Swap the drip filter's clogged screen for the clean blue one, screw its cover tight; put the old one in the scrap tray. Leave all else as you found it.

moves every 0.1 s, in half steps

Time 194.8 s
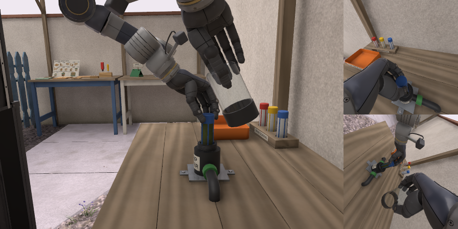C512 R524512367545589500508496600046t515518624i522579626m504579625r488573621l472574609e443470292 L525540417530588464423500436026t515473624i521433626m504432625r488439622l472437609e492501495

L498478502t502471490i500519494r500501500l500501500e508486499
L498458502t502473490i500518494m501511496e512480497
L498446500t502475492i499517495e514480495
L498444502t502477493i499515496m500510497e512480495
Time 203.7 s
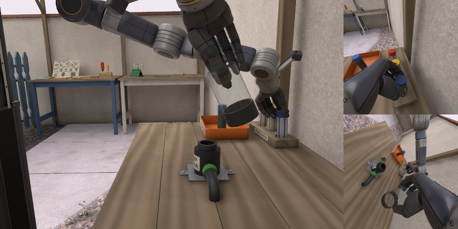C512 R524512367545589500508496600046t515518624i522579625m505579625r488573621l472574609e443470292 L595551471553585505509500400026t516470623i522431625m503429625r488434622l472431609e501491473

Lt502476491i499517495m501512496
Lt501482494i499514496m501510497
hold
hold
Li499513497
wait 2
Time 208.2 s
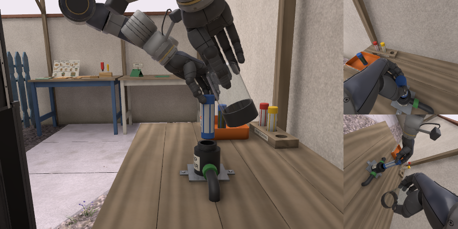C512 R524512367545589500508496600046t516518624i522579625m505579625r488573621l472574609e443470292 L525528417534585459424500436026t515472624i520432625m503430625r488436622l472434609e494495496

L498504496510500499500
L496504496510500499500
Rt501530492i498482497 L496504498
L498508500502500500500
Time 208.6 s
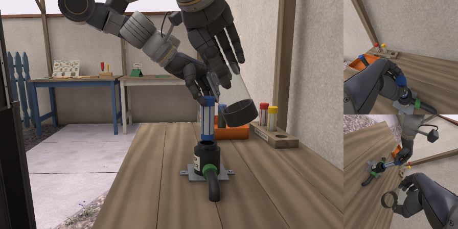C512 R524512367545589500508496600046t516518624i522579625m504579625r488573621l472574609e443470292 L525529416534587465424504436026t515472624i520432625m503430625r488436622l472434609e496495492

L498510502
L496510504
L496510504
L498510502
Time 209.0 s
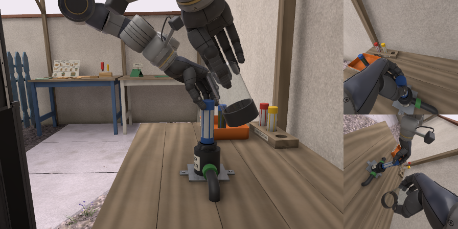C512 R524512367545589500508496600046t515518624i520579625m504579625r488573621l472574609e443470292 L524532416534587465424504436026t515472624i520432625m503430625r488436622l472434609e495496493

L498510500
L498508500
L498508502
L498510502e502498502
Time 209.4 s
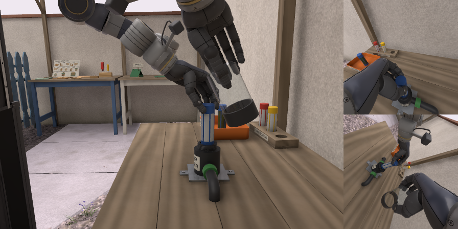C512 R524512367545589500508496600046t515518624i520579625m504579625r488573621l472574609e443470292 L525534416534587465424504436026t515472624i520432625m503430625r488436622l472434609e494497493

L496512502
L498510502
L498508502
L496510502
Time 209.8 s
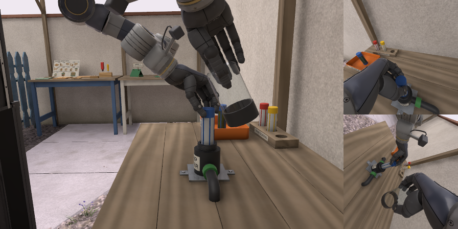C512 R524512367545589500508496600046t515518624i520579625m504579625r488573621l472574609e443470292 L525536416534587465424504436026t515472624i520432625m503430625r488436622l472434609e494497493

L496510502
L498510502
L498510502
L498510502
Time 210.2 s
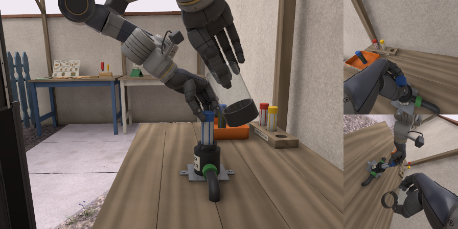C512 R524512367545589500508496600046t515518624i520579625m504579625r488573621l472574609e443470292 L524539416534587465424504436026t515472624i520432625m503430625r488436622l472434609e494499493

L498508502
L498510502
L498510502
Lt500480494i500514496m502510497
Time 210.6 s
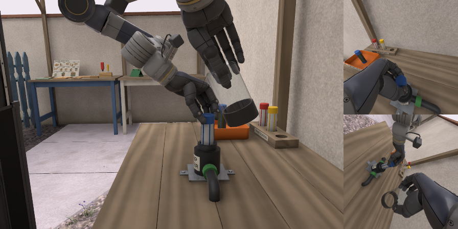C512 R524512367545589500508496600046t515518624i520579625m504579625r488573621l472574609e443470292 L525540416535587465424505436026t516472624i520432625m503430625r488436622l472434609e493499493

L498498502500500500500t500475492i500517495m501511497
hold
Li499516495m501511496
hold
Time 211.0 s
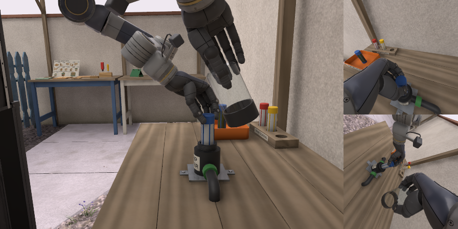C512 R524512367545589500508496600046t515518624i520579625m504579625r488573621l472574609e443470292 L525540416535587465424504436026t515472624i521432625m504430625r488436622l472434609e493499493

hold
hold
Lt500486496i499509498m500506498
L498500502502502500500t500499500i500501500m500501500
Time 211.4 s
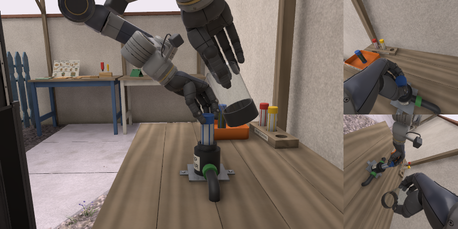C512 R524512367545589500508496600046t515518624i520579625m504579625r488573621l472574609e443470292 L524540416535587465424504436026t515472624i521432625m504430625r488436622l472434609e493499493

Lt500501500i500499500m500499500r500498500l500498500
L496498502500500500500t500502500i500498500m500497500r500497500l500497500
L491480509t500503500i500497500m500496500r500496500l500496500
L483460517t500508500i500493500m500493500r500490500l500490500
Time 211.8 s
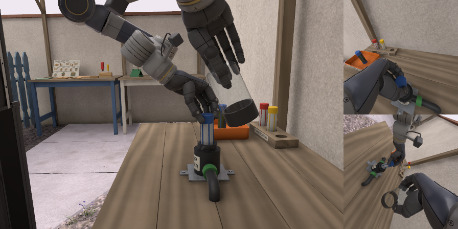C512 R524512367545589500508496600046t515518624i520579625m504579625r488573621l472574609e443470292 L524539417534587465423505436032t515475624i521429625m504427625r488433622l472431609e493499494

L477448524t500513500i500488500m500489500r500489500l500486500
L476444528m500493500r500489500l501489500e503480518
L481444543500496500500r500492500l501493499e500476530
L488450559500492500500e491480545
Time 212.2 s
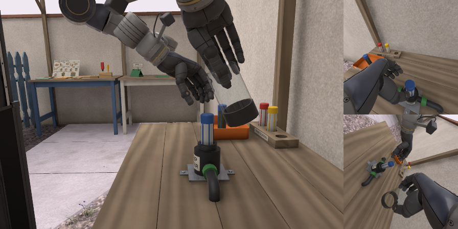C512 R524512367545589500508496600046t515518624i520579625m504579625r488573621l472574609e443470292 L520529421534587465423505436054t515487624i521418625m504418625r488421622l472418610e493495498

L497464578498488500500l500498500e474486564
R498498506 L508476592498486500500e459488579
R498494528498496506500 L513482599500484502500e449488583
R499490552497490514500 L513484599500484502500e441490582
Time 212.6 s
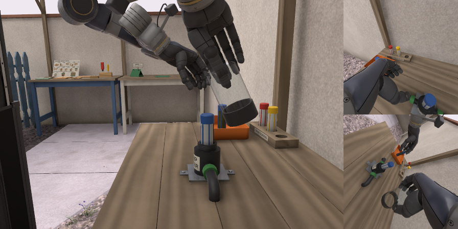C512 R524512369543590500507496600046t515518624i520579625m504579625r488573621l472574609e445469292 L521521442537587468431504428056t515488624i521418625m504418625r488417622l473415609e485492514

R503488576495484520500t500530492i500481497 L513486599498484500500e435486576
R504486594496482524500 L515484599498482500500e431486573
R503484604496480526500 L515484599498482502500e426486565
R501484604496480528500 L513484599500484502500e424484557
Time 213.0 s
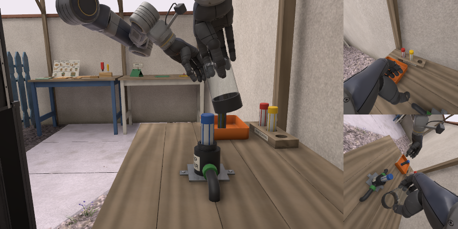C512 R525510385529596502496499600046t514518624i521579626m504580625r488573621l472574609e468462301 L524518461540587472439502421056t515488624i521418625m504418625r488417622l473415609e470489530

R499484604496480528500t503529493i499482497m500488497 L510484598500484500500e425486547
R501486602496480526500 L512484597500484500500e426486539
R500496594496478524500 L512484595500484500500e430488533
R501510582497478520500 L512484591498484500500e437488524
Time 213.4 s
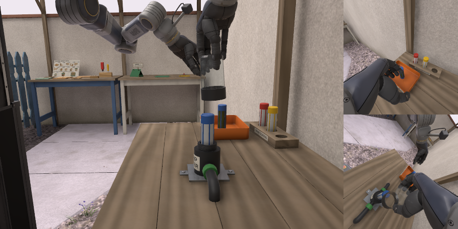C512 R525507410506600500478501598046t514518624i521578626m504579625r488573621l472574609e490460320 L528515485543587477450501413056t515488624i521418625m504418625r488417622l473415609e453486539

R499530550499480512500t504528493i499483497 L509488574498486500500
R497548518500484504500 L505490552500490500500
R498556500500486500500 L502492524
R498556496500486500500e509530517
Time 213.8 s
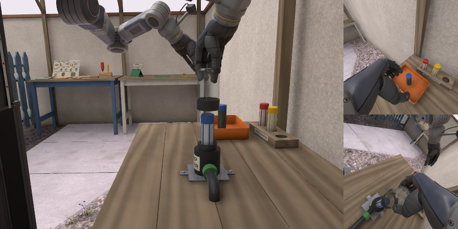C512 R525516417500600500466500594046t515518625i521579626m504579625r488573621l472574609e496466329 L530513498544587479457500410056t515488624i521418625m504418625r488417622l473415609e446485541

R498554496500486500500t502530492i499482497e507526516
R498550498502488500500e503528510
R498546500
R498544500
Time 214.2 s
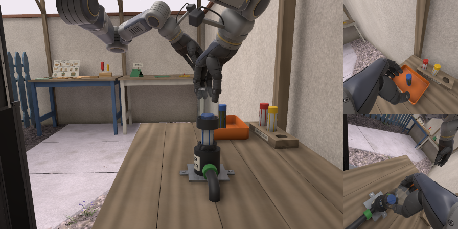C512 R525528417499600500458499591046t515518624i521579626m504579625r488573621l472574609e496472331 L530513497544587479457500410056t515488624i521418625m504418625r488417622l473415609e446485541

R498540498
R496536496
R498520496500500498500
R498506498
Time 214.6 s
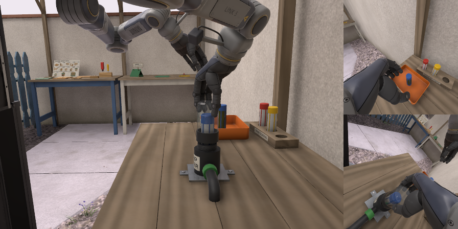C512 R525536417500600500458500591046t515518624i521579626m504579625r488573621l472574609e496477332 L530513497544587479457500410056t515488624i521418625m504418625r488417622l473415609e446485541

hold
hold
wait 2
R498496496 L498498496
R498496494 L498498494
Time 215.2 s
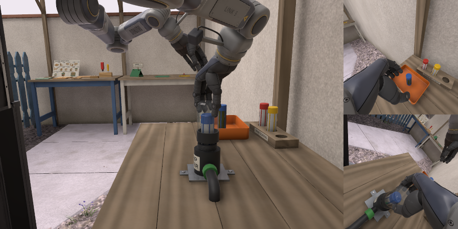C512 R525535417500600500458500591046t515518624i521579626m504579625r488573621l472574609e496477331 L530513497544587479457500410056t515488624i521418625m504418625r488417622l473415609e446485541

hold
hold
hold
R498502500500502500500
R498508500500506500500
